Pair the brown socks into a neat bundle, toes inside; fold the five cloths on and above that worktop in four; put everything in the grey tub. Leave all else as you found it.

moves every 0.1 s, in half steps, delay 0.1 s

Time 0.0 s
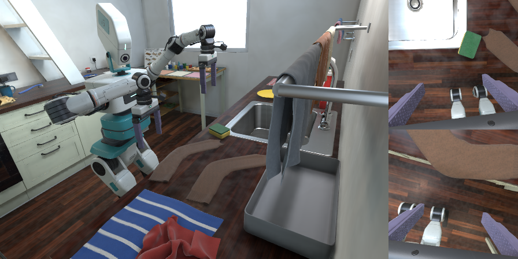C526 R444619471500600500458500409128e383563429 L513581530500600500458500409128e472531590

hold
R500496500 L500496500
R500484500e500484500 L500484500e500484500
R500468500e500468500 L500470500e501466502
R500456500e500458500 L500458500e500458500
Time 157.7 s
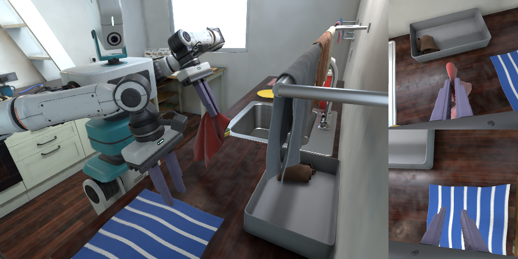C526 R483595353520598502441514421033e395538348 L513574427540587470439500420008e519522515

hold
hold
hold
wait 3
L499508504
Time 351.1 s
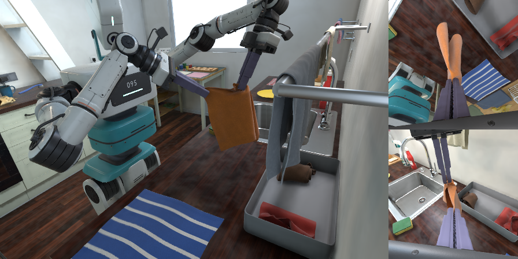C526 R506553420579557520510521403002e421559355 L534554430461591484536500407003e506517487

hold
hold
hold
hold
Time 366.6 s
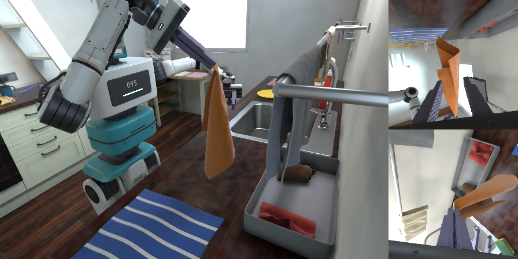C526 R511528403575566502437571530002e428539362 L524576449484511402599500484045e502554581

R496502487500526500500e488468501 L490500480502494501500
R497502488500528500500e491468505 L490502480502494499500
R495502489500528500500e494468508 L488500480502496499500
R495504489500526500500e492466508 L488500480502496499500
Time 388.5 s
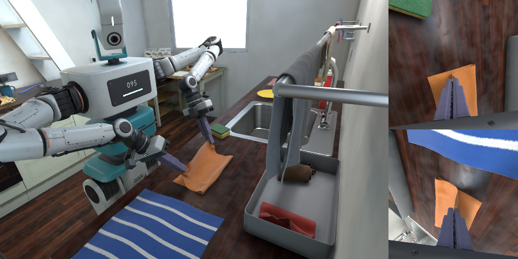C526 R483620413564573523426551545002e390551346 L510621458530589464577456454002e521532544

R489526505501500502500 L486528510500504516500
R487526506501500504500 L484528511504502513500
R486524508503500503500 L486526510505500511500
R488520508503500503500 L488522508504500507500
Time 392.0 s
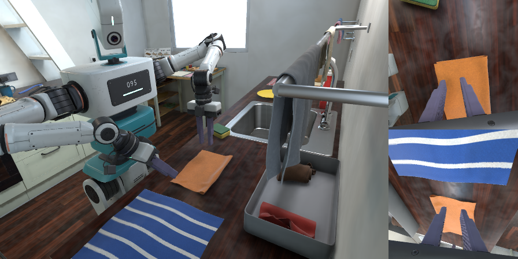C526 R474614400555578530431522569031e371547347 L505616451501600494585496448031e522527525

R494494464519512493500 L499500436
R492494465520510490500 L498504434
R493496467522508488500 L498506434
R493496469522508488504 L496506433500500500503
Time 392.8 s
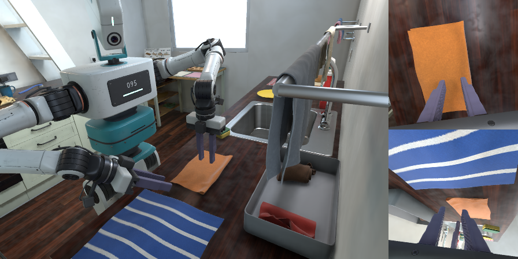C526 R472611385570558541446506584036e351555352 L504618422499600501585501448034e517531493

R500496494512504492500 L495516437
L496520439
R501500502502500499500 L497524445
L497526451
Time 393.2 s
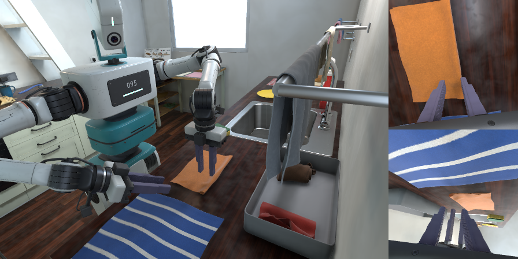C526 R472610383575550544449501586036e349556354 L503621408499600501585501448034e511537480

R501500502500500500500 L498522461
L498518471
L500510485
R500500500
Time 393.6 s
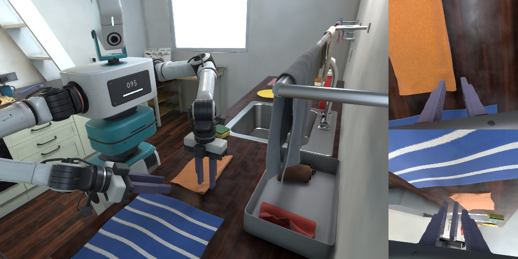C526 R472610383575550544449500586036e349556354 L502626399499600501585501448034e506543472

hold
hold
hold
L496510501
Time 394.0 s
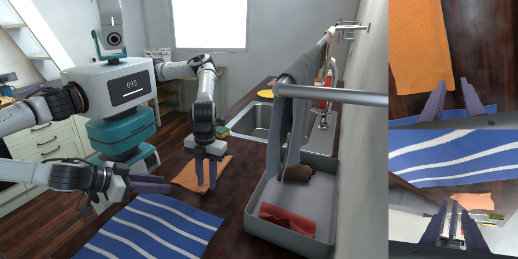C526 R472610383575550544449500586036e349556354 L502627399500600500585501448034e506543472

L493520504
L495524504
L501520502
L500516500
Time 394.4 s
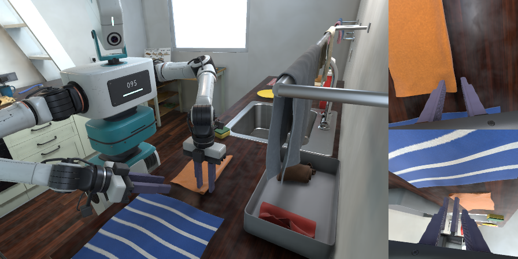C526 R472610383575550544449500586036e349556354 L502630399500600500585500448034e506544472

L500512500
L500506500
L500504500499500498496
L498504501
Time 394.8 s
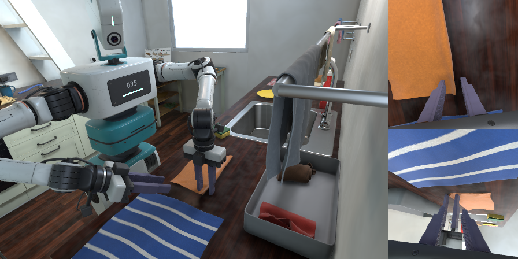C526 R472610383575550544449500586036e349556354 L502632399500600500585500448034e506546472

L496504501500500500491
hold
L497504503500500500487
hold
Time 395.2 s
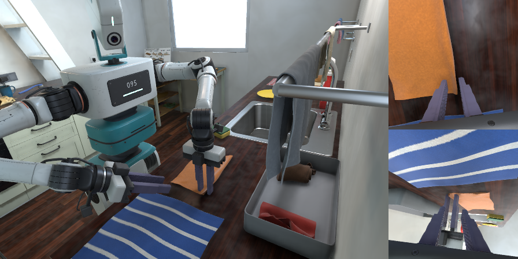C526 R472610383575550544449500586036e349556354 L501632399500600500585500448025e507545472

L499504502500500500495
L497504503
L497504503502500499492e495492497
L497504503502500499492
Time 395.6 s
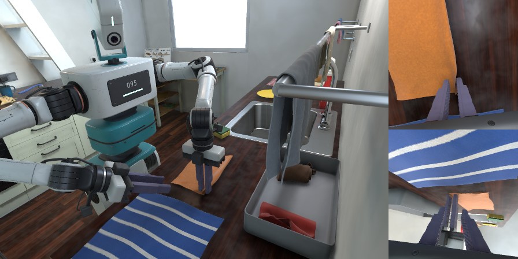C526 R472610383575550544449500586036e349556353 L501632400500600499586500448016e507545472

L497504503500500500495
L497504503
hold
hold
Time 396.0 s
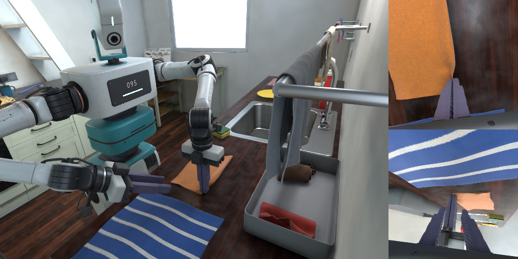C526 R472610383575550544449500586036e349556353 L500632400500600499586500449002e507544472

hold
L499498502501504502500
L497490503499506502500
L497480503495508504500
L499472504493510504500
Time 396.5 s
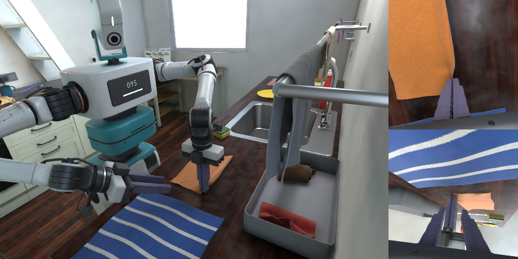C526 R472611383575550544449500586036e349556353 L500632400499600499584500447002e507543473

L500472506491512507500
L498472507490512509500
L496474509490514509500
L495476512490516509500
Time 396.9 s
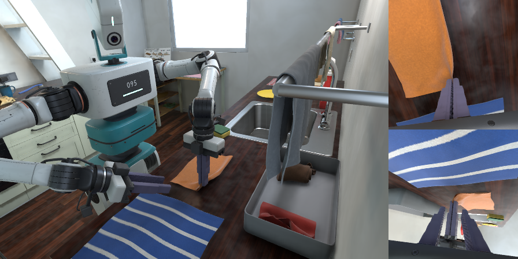C526 R472610383575550544449500586036e349556354 L500625401494600492580500440002e512540479

L495478514491516511500
L495478514491516511500
L496482516491518511500
L494484516491518511500
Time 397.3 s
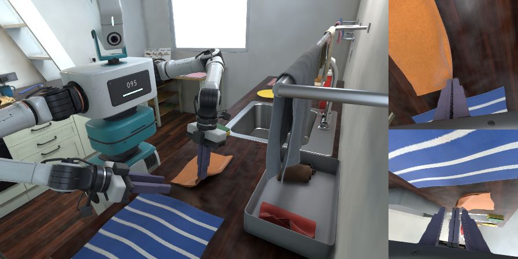C526 R472610383575550544449500586036e349556353 L499620404486598486572500430002e517540487

L494484514491516511500
L494484514493516512500
L494488514493516512500
L495488514493516512500
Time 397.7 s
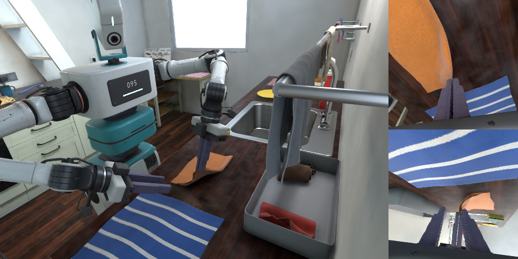C526 R472610383575550544449500586036e349556354 L497616408476595481562500422002e520542494

L496488516493516512500
L496490516493516512500
L496490516493518512500
L494490516491518513500
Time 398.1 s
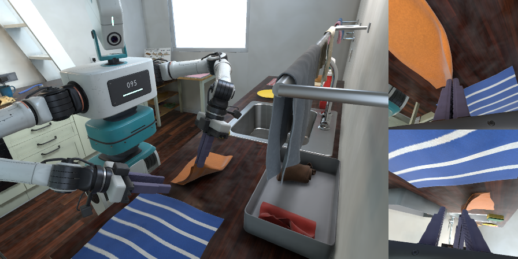C526 R472610383575550544449500586036e349556354 L496614411465591479552501415002e523546500

L493492519493516512500
L493490521495516512500
L493490521495514512500
L493492521495514512500
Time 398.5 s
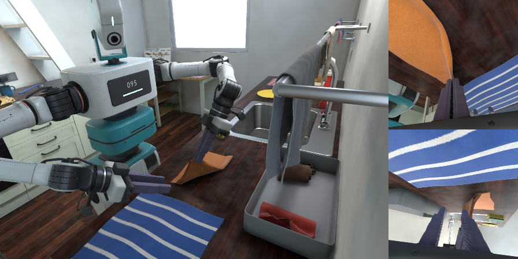C526 R472610383575550544449500586036e349556354 L495612415454586480541500409002e525550504

L495496518496512509500
L495496512498508507500
L497498505
hold
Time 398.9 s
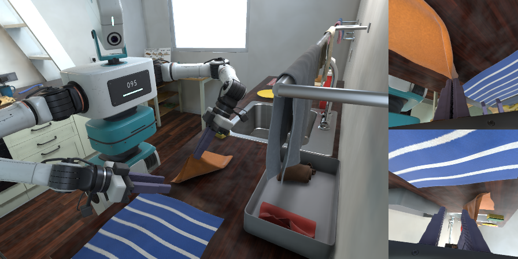C526 R472610383575550544449500586036e349556354 L494610419446582481533499406002e525552506

hold
hold
R494504510501500498500
R491508521501502496500
R490510530503502495500
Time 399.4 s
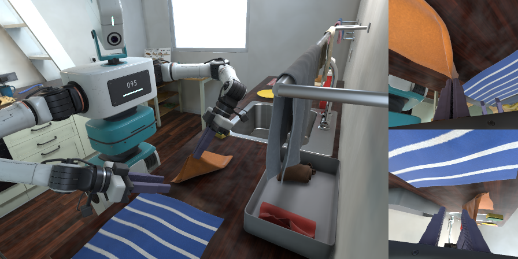C526 R471611385576549544450500586036e348556354 L494610419446582481533500405002e525553507

R487512537504502493500
R490514540506504490500
R495516543506504490503
R499514542506504490500
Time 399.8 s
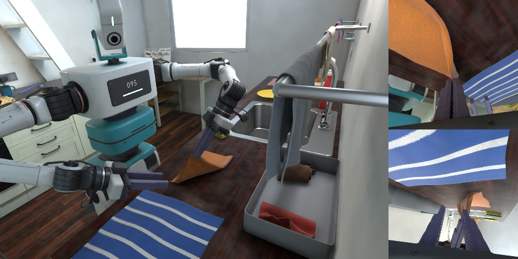C526 R469614393579542543452501588036e346557355 L494610419446582481533500405002e525553507

R502514539506502490500
R504512530504502491500
R505510526504502493500
R507510525504502493500
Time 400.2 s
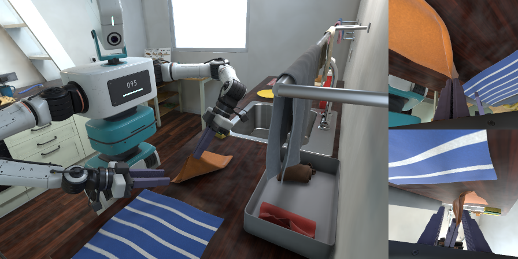C526 R469616400583536543454501589039e348559354 L494610419446582481533500405002e525553507

R511510526504504491500
R511510524502504491500
R508508523502502493500
R509506516503502495500
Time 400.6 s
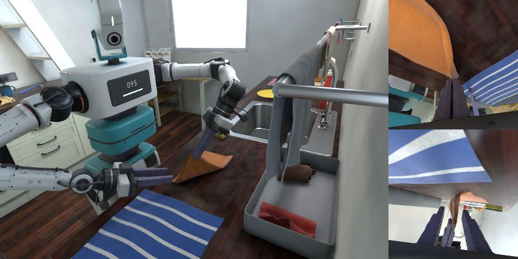C526 R471619406586529542456501590039e350565353 L494610419446582481533500405002e525553507

R508506512503502495500
R508506512
R520506513501502498500
R533508514
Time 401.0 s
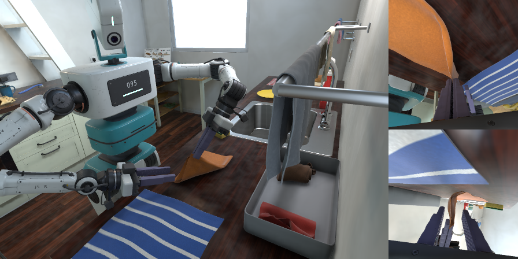C526 R473620409587526542457501590039e350573355 L494610419446582481533500405002e525553507

R537512515
R538510517
R535510515
R530508512e529528500
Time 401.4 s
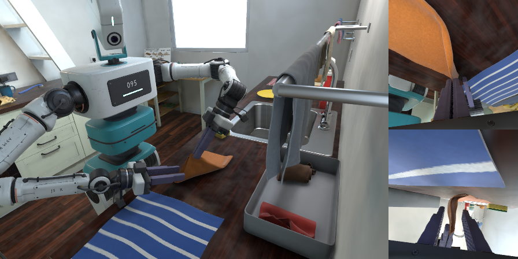C526 R482622413587525542457500590039e355584357 L494610419446582481533500405002e525553507

R524508510
R517506508
R510502506
hold
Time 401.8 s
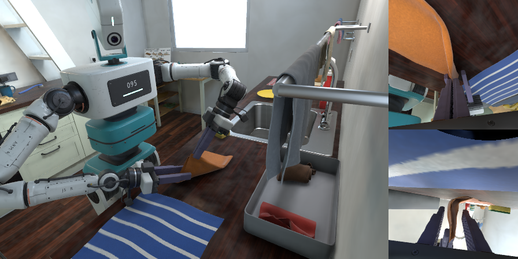C526 R486624415587525541457500590039e360590357 L494610419446582481533500405002e525553507

hold
R500500500500500500461
hold
hold
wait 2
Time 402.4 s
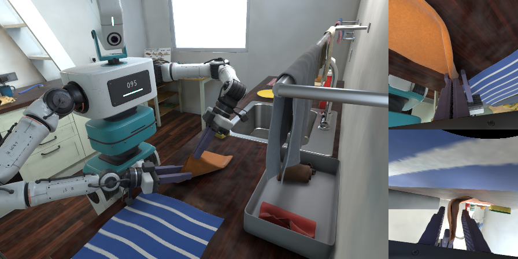C526 R487624415587525541457500590027e361590357 L494610419446582481533500405002e525553507

hold
L501500502500500500523
hold
L500500500
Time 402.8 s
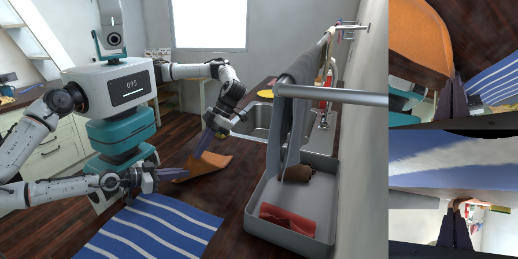C526 R487624415587525541457500590003e361590357 L494610419446582481533500405002e525553507

hold
hold
R500498500499500502500 L506492500502500499500
R500496500497502505500 L515484502501498498500
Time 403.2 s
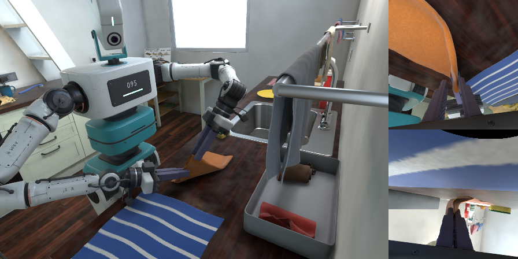C526 R487624415587525541457500590003e361590357 L494610419446582481533500405025e525553507

R502492499496504507500 L524474504502498493500
R504488501496504509500e512488490 L529468507502496491500
R506484500497504511500 L533464507504496491500
R506484500495504512500 L536464511504496491500
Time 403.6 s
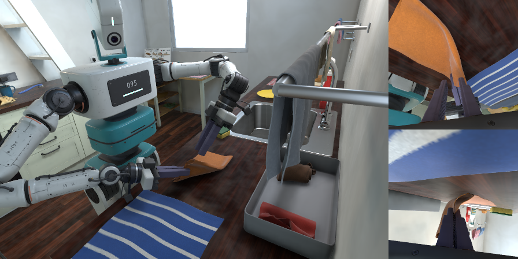C526 R487622415587531539459500591003e362589356 L498605420450584481534500406025e525549507

R507484502495506512500 L535464515504494491500
R507482502495506512500 L536466519504494491500
R509478502494506514500 L533468522504496491500
R509480502494506514500 L529472523506496490500e496468516
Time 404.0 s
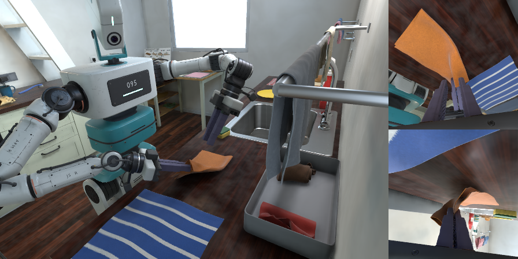C526 R489618416585540534463500593003e367587354 L506597423457588482538500408025e525543509

R509480504495508514500 L526476528505496488500
R509478504497512513500 L524478535506498486500
R513476503497516513500 L525480539506500486500
R516474504497518513500 L528482540506500486500
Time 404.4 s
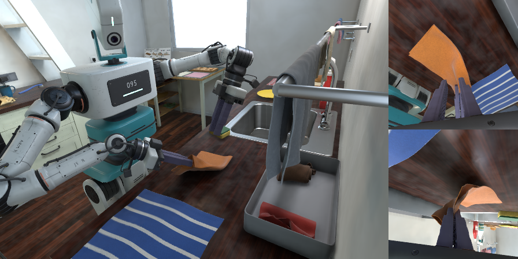C526 R491614416582551527469500595003e376588353 L512591430465592485540500409025e524537514

R516474504498518515500 L529484544506500486500
R516474506498516515500 L529484546506500486500
R519472507496516516500 L530486548508500483500
R519470507495516514500 L528486548508500483500
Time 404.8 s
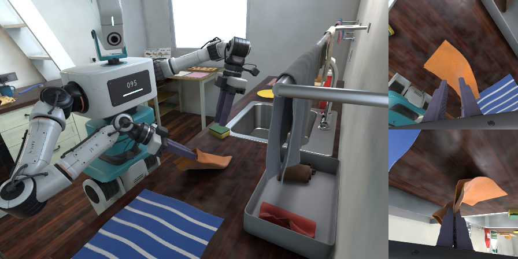C526 R494608417579560516481498598003e392590354 L518588439476596489541500409025e524533520

R519470507497516513500 L528486548506500486500
R519470507498518515500 L528486548506502486500
R521468507498518515500 L525486547506504486500e493482527
R519466507497518513500 L523488546506504486500
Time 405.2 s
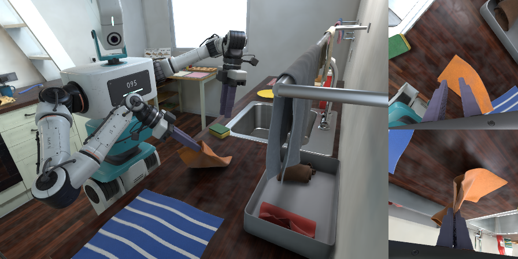C526 R498601419573568505494499600003e413587358 L525584450487599494540499408025e523530528

R519464509499520511500 L518488549506508486500
R523462514501522510500e576454535 L514486550506514486500
R525460516503522510500e566432528 L510486553505516486500
R525458516503522510500e556414524 L505488555504514484500
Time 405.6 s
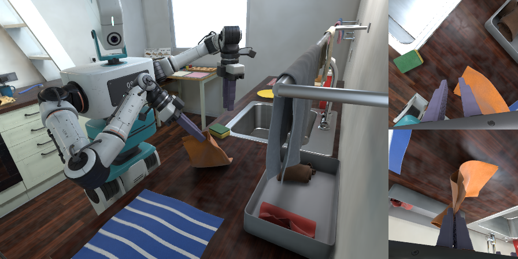C526 R503593422566575494509500600003e430578366 L529582461498600499534499406025e521528535

R525458514503522510500e549414528 L500488554504514484500
R524458510503522510500e542424532 L502490551505516486500
R524460506503522510500e533428528 L503492547505516486500
R523460500502522508500e521428525 L505494542505514486500
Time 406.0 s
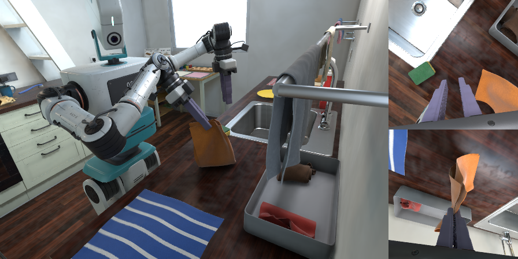C526 R508584425558580485526499597003e442560372 L529579473510600501523499403025e519528545

R521460492504518505500e512434520 L506498536504512491500
R521462486503514503500e500444508 L504500530503508495500
R523462479504512499500e495450504 L505498526503508497500
R525464477504512499500e490452501 L504500524501508498500
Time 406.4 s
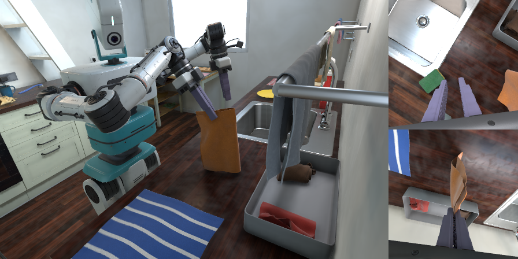C526 R513575423551583479540499592003e444545376 L530578481518598502513499401025e517529553

R524468473504510499500e488452501 L503500520499506498500
R521472471504510499500e487460499 L504500515499504498500
R518476474501508498500e492474500 L505500511501504498500
R513482478501506498500e496486501 L502500506501504498500
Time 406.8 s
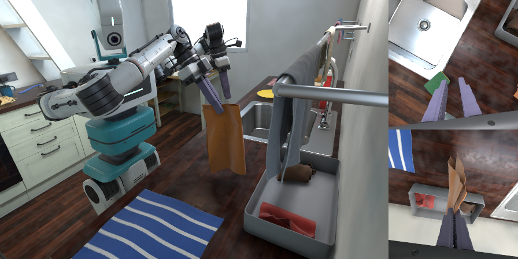C526 R519568418550584477547496588003e442535377 L531578485520598501509499400025e515531557

L501500504
R501496498500502500500
hold
R500500500
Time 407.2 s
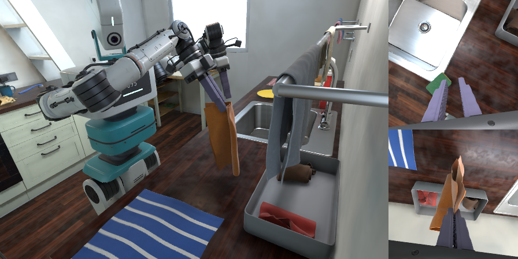C526 R520565415550583476550495587003e441534377 L532578486521598501507500400025e515531558

hold
hold
hold
hold
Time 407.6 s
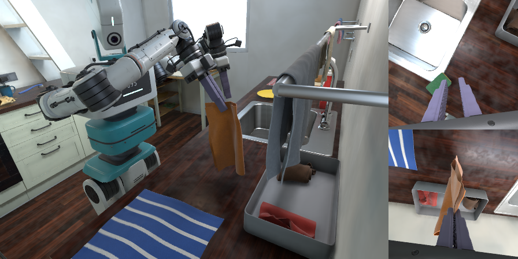C526 R520565415550583476550496587003e441534377 L532578486521598501507500400025e515531558

hold
hold
hold
hold
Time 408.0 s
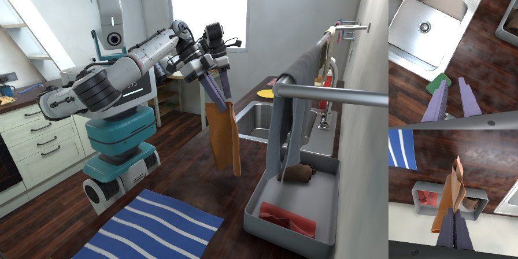C526 R520565415549583476550496587003e441534377 L532578486521598501507500400025e515531558

hold
hold
hold
hold
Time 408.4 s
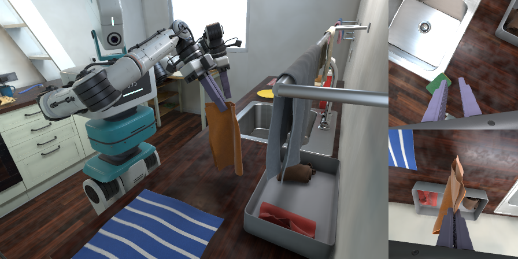C526 R520565415549583476550496587003e441534377 L532578486521598501507500400025e515531558

hold
hold
hold
hold
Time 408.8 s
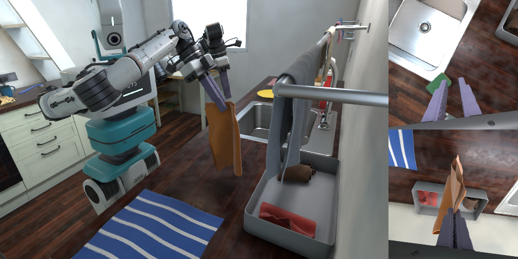C526 R520565415549583476550496587003e441534377 L532578486521598501507500400025e515531558

hold
hold
hold
hold
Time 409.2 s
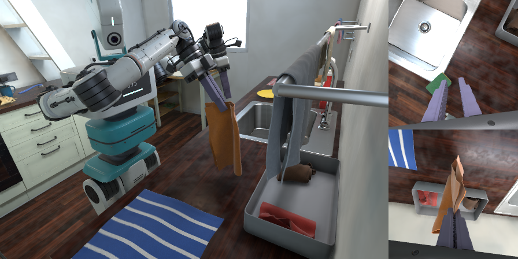C526 R520565415549583476550496587003e441534377 L532578486521598501507500400025e515531558

hold
hold
hold
hold
hold
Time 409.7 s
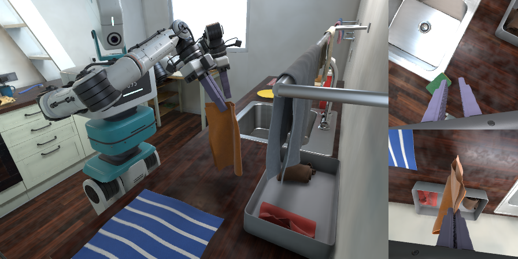C526 R520565415549583476550496587003e441534377 L532578486521598501507500400025e515531558

hold
R502494493
R506488486
R511480480499500498500
R512476476
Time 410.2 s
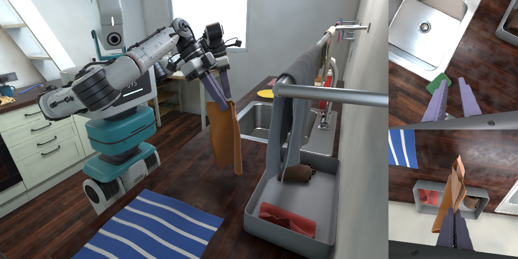C526 R521564413549583476550496587003e441533376 L532578486521598501507500400025e515531558

R515476471499500496500
R516476469
R518476466499500496500
R518478466
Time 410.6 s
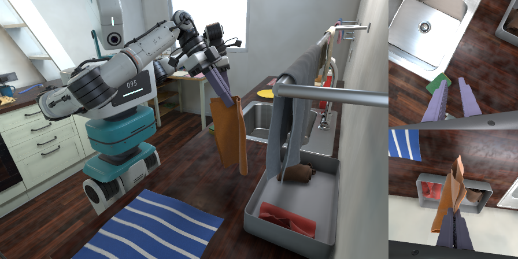C526 R525558406551582475550495587003e440532375 L532578486521598501507500400025e515531558

R520482466499498496500
R520486466
R520490466499500496500
R522492467
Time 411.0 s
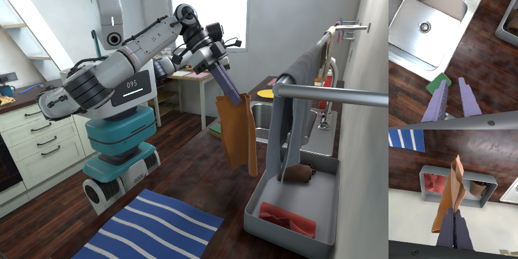C526 R528555400553581476549495587003e438531374 L532578486521598501507500400025e515531558

R521494465499500496500
R523496463
R523496463499500496500
R523498465
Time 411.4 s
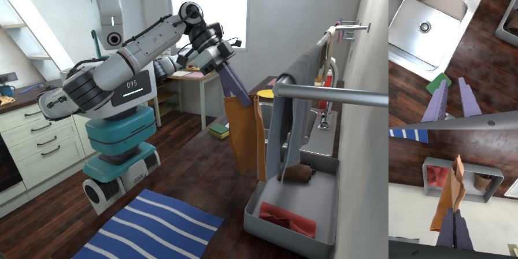C526 R534553391555580475548494587003e438532374 L532578486521598501507500400025e515531558

R525498464499500498500
R528498465499500496500
R528498467
R529500469499498498500
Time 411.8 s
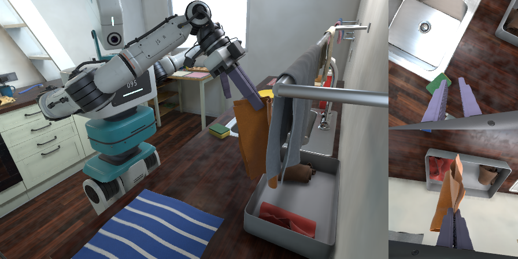C526 R540553383557578475548493587003e439532374 L532578486521598501507500400025e515531558

R533500470
R533502470501500498500
R534502472
R530504473
